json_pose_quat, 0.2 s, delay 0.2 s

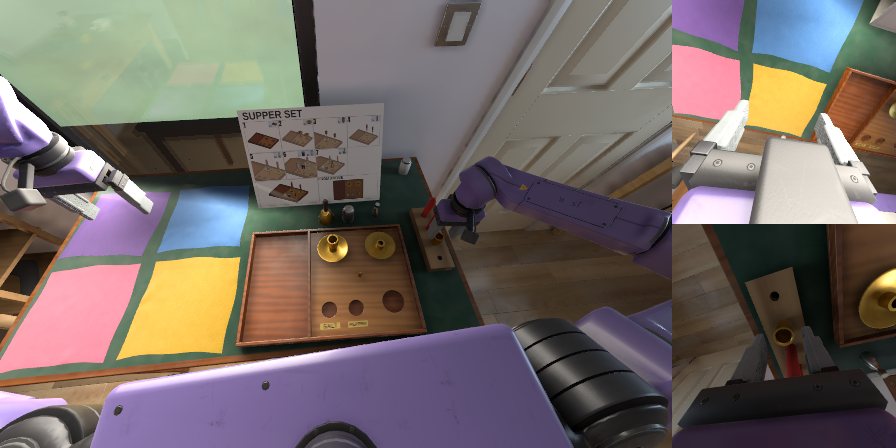R 384 -345 88, 0 0 -100, 15 99 0, 48. L 441 387 265, 0 0 -100, 0 -100 0, 94. Base. Head -8 58. Camera 119 -9 629, 53 -7 -85, -14 -99 0
{"right": {"position": [0.384, -0.345, 0.088], "rotation": [0.000, 0.074, 0.997, 0.000], "gripper": 0.048}, "left": {"position": [0.441, 0.387, 0.265], "rotation": [0.000, 1.000, 0.000, 0.000], "gripper": 0.094}, "base": [0.000, 0.000, 0.000], "head": [-0.138, 1.011]}

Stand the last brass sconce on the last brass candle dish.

{"right": {"position": [0.385, -0.345, 0.074], "rotation": [0.001, 0.074, 0.997, -0.001]}}
